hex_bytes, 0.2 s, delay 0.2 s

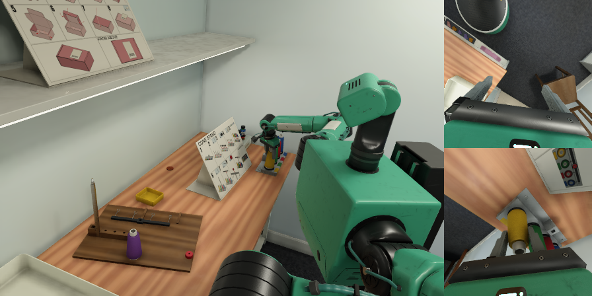R 331 776 1567, 22 96 16, -58 0 82, 43. L 44 454 195, 0 100 0, 8 0 -100, 110. Base. Camera 881, 4 43 90, 100 -8 0

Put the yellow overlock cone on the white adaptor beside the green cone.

7FE8007FC800800800826800800800800800800000800800800
